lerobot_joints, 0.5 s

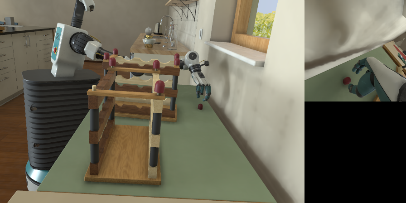R joints 75 33 40 -18 -87 61, 588 -648 68, 0 0 -100, 0 -100 0, 38, tips 15 20 124, 24 74 125, 6 74 125, -10 40 66, -21 39 59. Torso joints 157. Base. Camera -316 -1596 455, 50 81 -32, 86 -51 7
{"j1.pos": 75.2, "j2.pos": 32.7, "j3.pos": 40.0, "j4.pos": -17.6, "j5.pos": -87.1, "j6.pos": 60.9, "grip.pos": 40, "thumb_x.pos": 14.7, "thumb_y.pos": 20.5, "thumb_z.pos": 124.1, "index_x.pos": 23.8, "index_y.pos": 73.5, "index_z.pos": 125.4, "middle_x.pos": 6.4, "middle_y.pos": 73.9, "middle_z.pos": 125.2, "ring_x.pos": -9.6, "ring_y.pos": 40.3, "ring_z.pos": 65.9, "little_x.pos": -21.1, "little_y.pos": 39.5, "little_z.pos": 59.2, "t1.pos": 157.2, "forward.pos": 0.0, "left.pos": 0.0, "turn_left.pos": 0.0}

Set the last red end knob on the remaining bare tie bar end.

{"j1.pos": 72.9, "j2.pos": 32.6, "j3.pos": 39.3, "j4.pos": -16.9, "j5.pos": -85.2, "j6.pos": 62.9, "grip.pos": 39, "thumb_x.pos": 14.7, "thumb_y.pos": 20.0, "thumb_z.pos": 124.8, "index_x.pos": 23.8, "index_y.pos": 73.7, "index_z.pos": 125.9, "middle_x.pos": 6.4, "middle_y.pos": 74.0, "middle_z.pos": 125.2, "ring_x.pos": -9.7, "ring_y.pos": 39.7, "ring_z.pos": 65.0, "little_x.pos": -21.3, "little_y.pos": 39.5, "little_z.pos": 59.0, "t1.pos": 157.2, "forward.pos": 0.1, "left.pos": 0.1, "turn_left.pos": 0.0}
